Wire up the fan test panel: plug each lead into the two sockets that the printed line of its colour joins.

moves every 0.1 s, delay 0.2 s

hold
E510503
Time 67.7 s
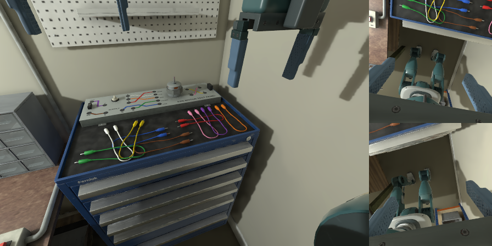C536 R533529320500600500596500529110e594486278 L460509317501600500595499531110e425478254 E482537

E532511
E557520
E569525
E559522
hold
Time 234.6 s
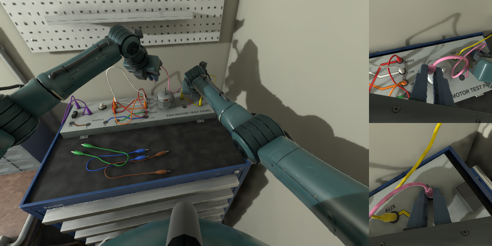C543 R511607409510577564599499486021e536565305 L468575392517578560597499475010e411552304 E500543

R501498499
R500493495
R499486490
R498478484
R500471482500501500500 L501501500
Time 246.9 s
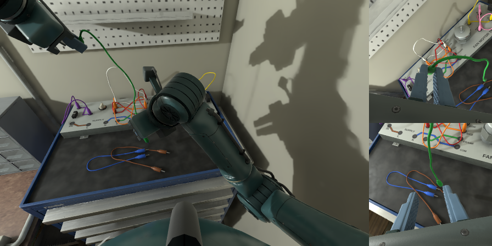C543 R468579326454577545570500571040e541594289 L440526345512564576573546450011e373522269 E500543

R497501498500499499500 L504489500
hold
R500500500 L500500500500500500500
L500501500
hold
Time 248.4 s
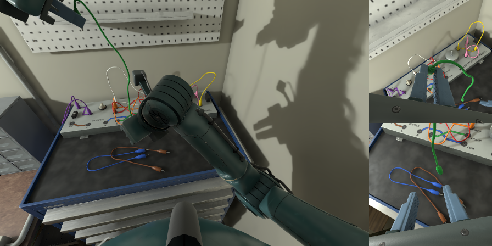C543 R466580324455578543569499573040e540593289 L443518345520558579581536454011e374521269 E500543

hold
hold
hold
hold
hold
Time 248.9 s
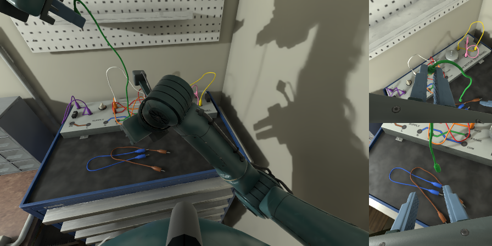C543 R466580324455578543569499573040e540593289 L443518345520558579581536454011e374521269 E500543

hold
hold
hold
hold
hold
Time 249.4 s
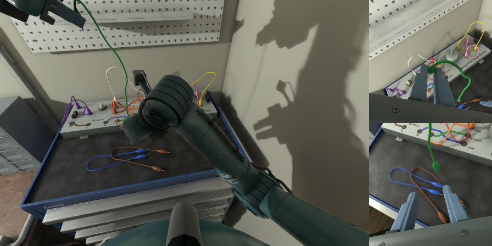C543 R466580324455578543569499573040e540593289 L443518345520558579581536454011e374521269 E500543

hold
hold
hold
hold
hold
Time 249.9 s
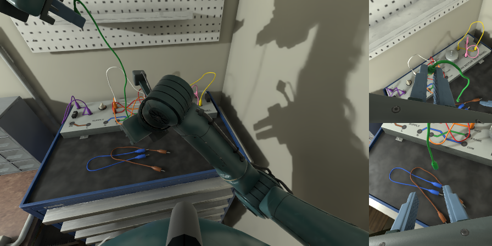C543 R466580324455578543569499573040e540593289 L443518345520558579581536454011e374521269 E500543

hold
hold
hold
hold
hold
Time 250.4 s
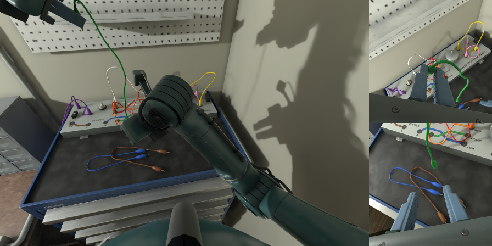C543 R466580324455578543569499573040e540593289 L443518345520558579581536454011e374521269 E500543

hold
hold
hold
hold
hold
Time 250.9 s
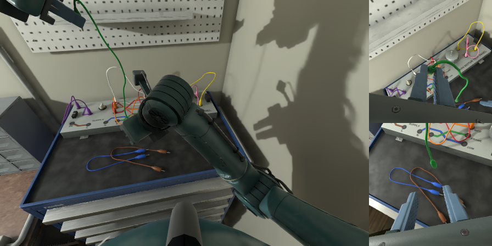C543 R466580324455578543569499573040e540593289 L443518345520558579581536454011e374521269 E500543

hold
hold
R497503504501501500500
R494508510502502499500
R489514517503503498500
R485518522504504498500
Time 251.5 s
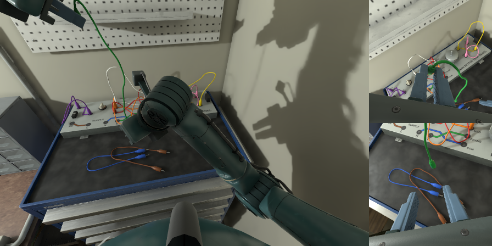C543 R465581326456578545570498572040e540593289 L443518345520558579581536454011e374521269 E500543

R484518522504504498500
R485516520504503499500
R487513516
R489511512501500500500
R491510510
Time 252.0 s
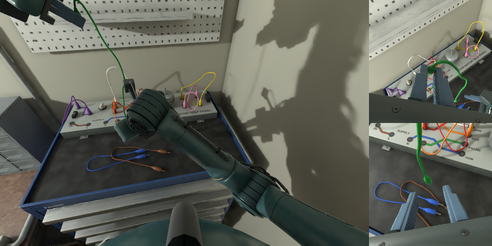C543 R456591337461576552573492567040e537592289 L443518345520558579581536454011e374521269 E500543

R492509509
R494507507
R495504504
hold
R499500500
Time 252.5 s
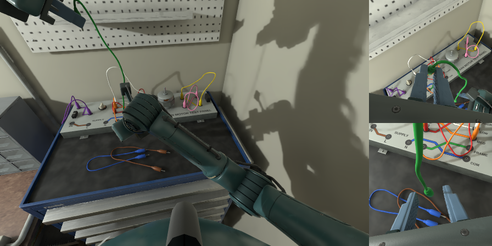C543 R453594341461576552573492568040e535592289 L443518345520558579581536454011e374521269 E500543

R500500500500500500460
hold
hold
hold
hold
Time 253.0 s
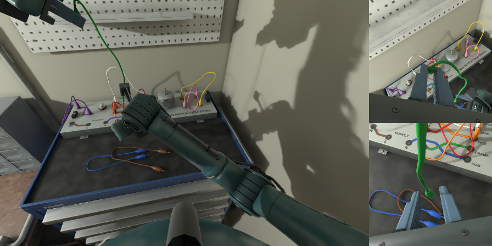C543 R453594341461576552573492568016e535592289 L443518345520558579581536454011e374521269 E500543

hold
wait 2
R502498504 L498507502499499499500
R503496510500499501500 L496516505498497498500
R505493518 L493529509496494496500
R507490524500498501500 L490540511494492494500
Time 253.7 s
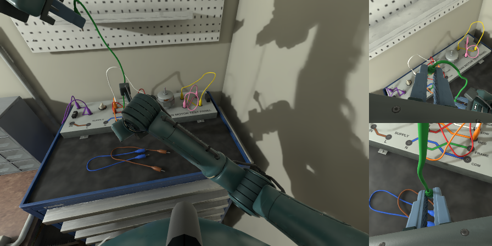C543 R453594342460576552573492568011e536591290 L442521346519558579582534455011e373522269 E500543

R508487528500498501500 L487548513493490493500
R509487530500498502500 L486552514493489493500e496513497
R509489531500498502500 L487553514493489493500
R508491531 L488552514494488493500
R506494530499499501500 L488553514493487493500
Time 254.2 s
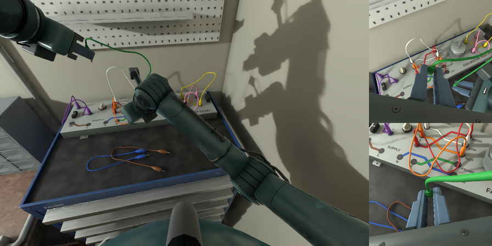C543 R457588355457575550571494570011e537585295 L436543352513565575592521466011e371530268 E500543

R504497528498499500500 L488553514493487493500
R504498528497500500500 L489552513494486493500
R503500528496500500500 L490553513494485493500
R500505526497500500500 L493551514495487494500e507513513
R496511523498501500500 L496549515495490495500e509510515
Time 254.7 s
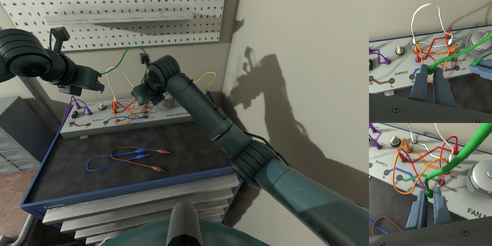C543 R460586371455577546570497572011e535575300 L430571360505572569599505488011e373538272 E500543

R492519517 L501542514497493497500
R491524512 L503536512
R493524507500500500500 L504528509500499500500
R496522503 L502523505
R498516500 L502515502
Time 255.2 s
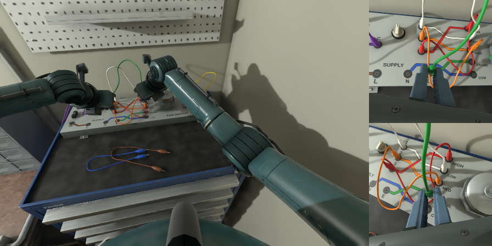C543 R457595380456578544570499571011e529570301 L429594367500576565600499502011e377544279 E500543

R499510500 L500509500
R500504500 L500504500
hold
hold
hold
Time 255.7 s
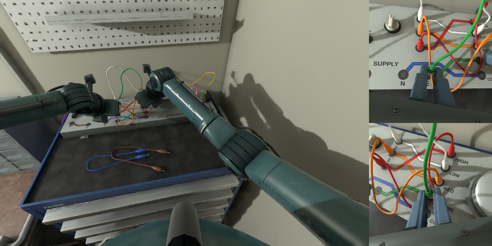C543 R456601380456578544570499571011e529572300 L430600368500576565600499502011e378546280 E500543

R502501500 L500500499
R504502501 L499501499
R506502501 L499503498
R505502500 L499503498
R503504500 L498502499
R500505500 L497500500
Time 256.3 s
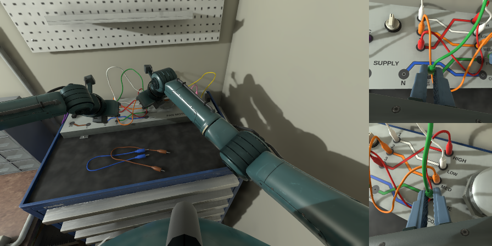C543 R458602381456578544570500571011e530573300 L429601367500576565600499502011e377547279 E500543

R495503499 L496500499
R490501497 L495500499
R487500497 L495500499
R486499497 L494500499
R488499497 L494500499
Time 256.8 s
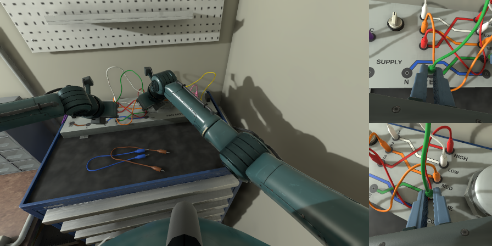C543 R456603380456578544570500571011e528572299 L428601367500576565600499502011e376547278 E500543

R491498497e497494502 L496500499
R498496500e504494504
R505494503e507495505 L502500500
R509495503 L507500501
R510497502 L511500502
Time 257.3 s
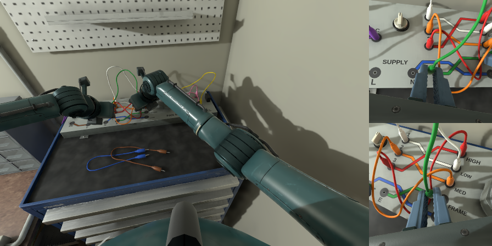C543 R452602379456578544570499571011e527569300 L426601367500576565600499502011e376547277 E500543

R510500502 L512500503
R510500502 L512500503
R510500502 L513500503
R510500502 L512499502
R507500501 L509499501
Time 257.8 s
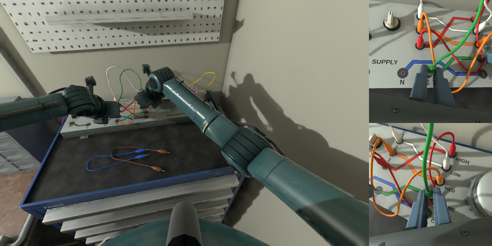C543 R457601380456578544570499571011e532571301 L431601368500576565600499502011e379547281 E500543

R504500501 L504500501
R498501500 L497500500e499497499
R493501499 L491499498e495496494
R491501498 L489498497e494495493
R492501498 L490499497e494497493
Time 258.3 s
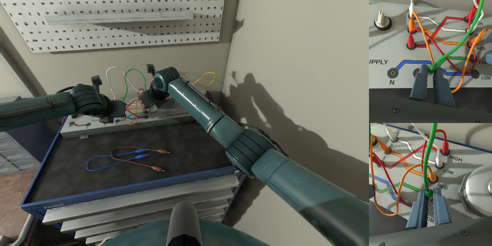C543 R458602381456578544570500571011e532572301 L433601368500576565600499502011e379547281 E500543

R495501499 L494500499e497501496
Le499502498
hold
hold
L500500500
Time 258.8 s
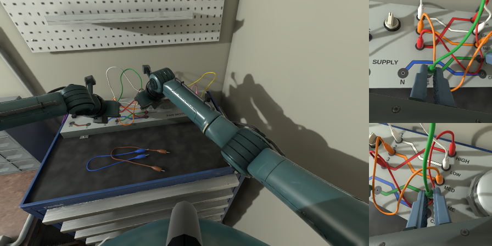C543 R456602380456578544570499571011e530571301 L430601367500576565600499502011e378547279 E500543

hold
R502500500
R505499499
R507499499
R507500499 L499499500
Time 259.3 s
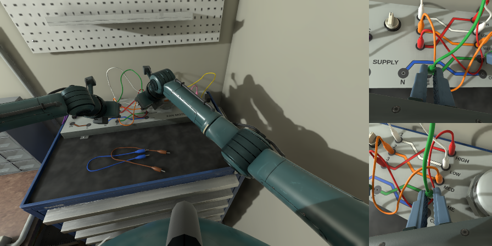C543 R457602380456578544570499571011e531572301 L430601367500576565600499502011e378547279 E500543

R505502499
R502505499 L498500500
R497505499 L497500500
R492503498 L494500499
R487501498 L492500498
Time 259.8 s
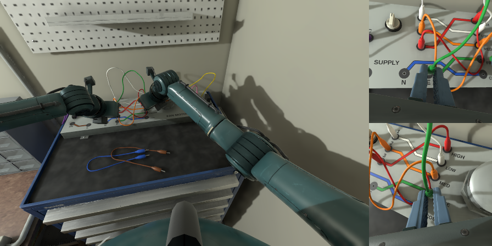C543 R458604380456578544570500571011e533574300 L429601367500576565600499502011e377547279 E500543

R484500498 L491500498
R483500498 L491500498
R484500498 L490500498
R488497498500500501500 L493500498
R494493498 L496499499
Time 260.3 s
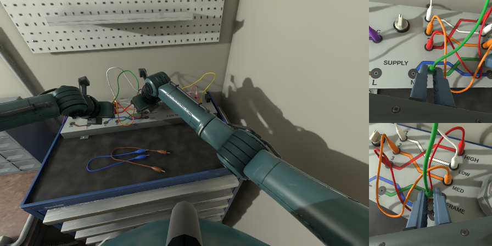C543 R451604379456578544570499571011e526570300 L424601366500576565600499502011e375547276 E500543

R499492500
R501491501 L500499500
R501493500
hold
L500499500
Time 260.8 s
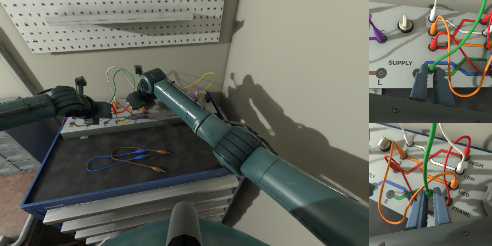C543 R449600378455578544570500571011e526568300 L423601366500576565600499502011e375546275 E500543

hold
hold
hold
R507500503
R514500506
R518499508
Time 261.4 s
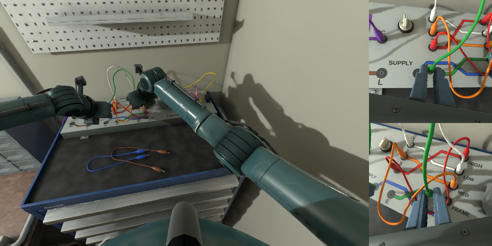C543 R450600378455578544570500571011e526569300 L423600366500576565600499502011e374546275 E500543

R518500507
R513503505
R508507503
R504509502500500499500
R501510502
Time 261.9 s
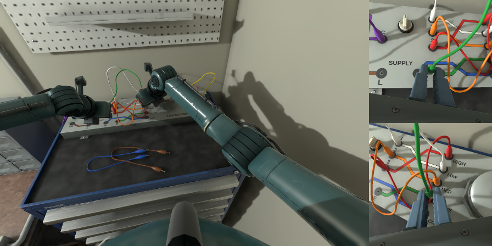C543 R457601382455578544570500571011e531571301 L423600366500576565600499502011e374546275 E500543

R499507501
R497503499
R495500498
R491500498
R489499498
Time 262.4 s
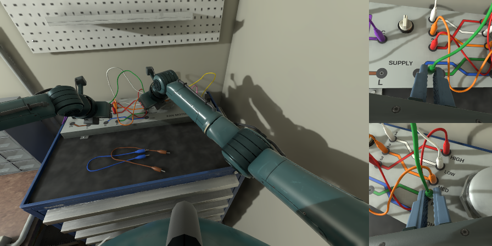C543 R457604382456578544570500571011e530571301 L423600366500576565600499502011e374546275 E500543

R488499497
R489500497
R490500497
R490500497
R491500498
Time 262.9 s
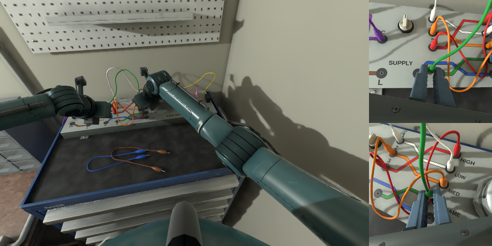C543 R452604381456578544570500571011e525569300 L423600366500576565600499502011e374546275 E500543

R494500499
hold
hold
hold
hold
hold
